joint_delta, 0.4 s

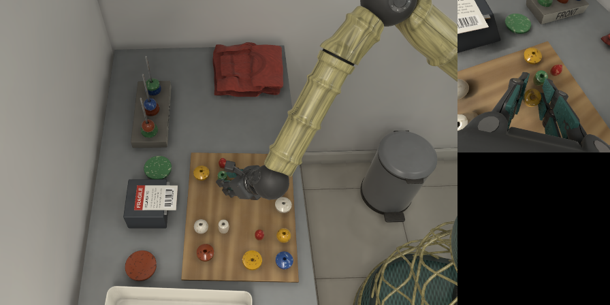R joints 127 9 39 104 -97 -61 124, 811 -51 66, 50 -35 -79, -56 -83 1, 29. Torso joints 584. Base. Camera 688 596 1234, 10 -54 -84, -98 -18 -1

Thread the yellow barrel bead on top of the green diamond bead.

R533556506467526507374495 B500500500
